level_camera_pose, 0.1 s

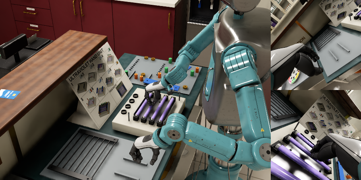R 61 970 1321, -8 100 3, -90 -8 42, 0, tips 15 39 125, 24 51 125, 7 52 126. L 20 867 834, 0 100 0, 94 0 -34, 30, tips 15 -24 124, 23 -69 125, 7 -70 125. Base. Camera 1070, -1 56 83, 100 2 0
R515743580492600503410492542000t500500500i500500500m500500500 L505717459500600500594500466030t500500500i500500500m500500500 B500500500

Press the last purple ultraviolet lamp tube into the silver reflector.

R516745580t500509497i499496499m499495498 Lt500499500
